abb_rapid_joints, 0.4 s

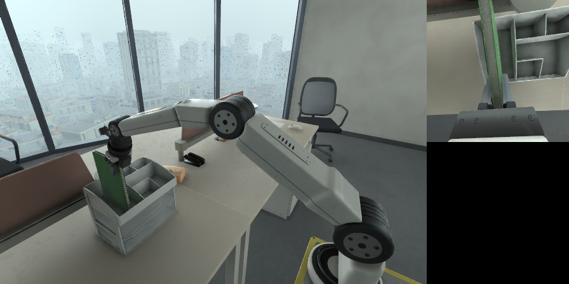R joints -7 51 57 -3 47 7, 784 77 333, 42 1 -91, 3 -100 0, 13. Camera 163 404 729, 52 -74 -43, -82 -57 0
MoveAbsJ [-7.2,51.2,57.4,-3.3,46.8,7.2], vmax, fine, tool0;
g_MoveTo 12.9;

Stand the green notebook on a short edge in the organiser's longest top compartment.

MoveAbsJ [-7.2,51.3,57.5,-3.3,46.5,7.2], vmax, fine, tool0;
g_MoveTo 37.8;
